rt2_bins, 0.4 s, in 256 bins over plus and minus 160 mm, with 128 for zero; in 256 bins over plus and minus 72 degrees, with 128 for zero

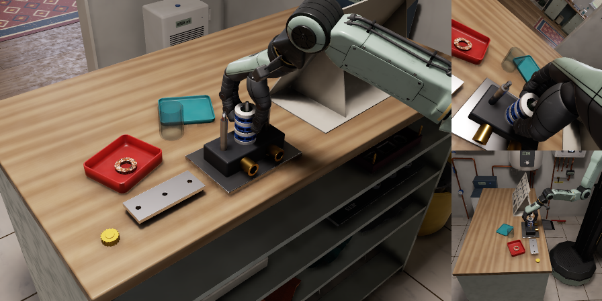R 618 29 100, -1 0 -100, 97 -26 -1, 37, tips 20 27 149, 31 83 150, 8 83 149, -13 52 67. Camera 208 685 628, 45 -64 -62, -81 -58 2

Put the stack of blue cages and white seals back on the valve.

0 128 128 125 128 128 128 204 127 120 130 128 132 129 128 131 129 128 128 128
